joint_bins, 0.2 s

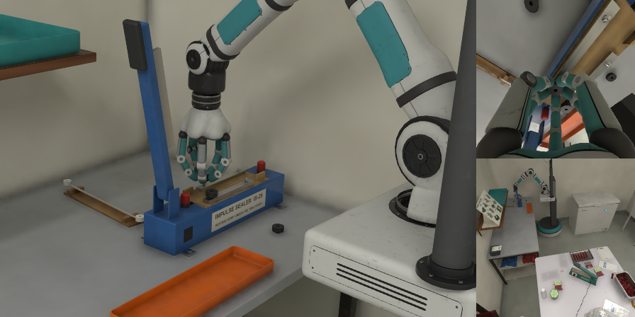R joints 5 32 100 0 49 -167, 608 -44 908, 0 0 -100, -95 30 0, 20, tips 0 -18 146, 16 -7 146, 11 13 145, -10 15 146, -16 -5 145. Torso joints 650. Base. Camera -454 1107 1498, 61 -72 -33, -75 -66 5

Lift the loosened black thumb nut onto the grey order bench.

128 125 128 128 131 130 8 128 127 128 130 128 129 129 129 129 127 129 129 127 128 129 128 128 128 128
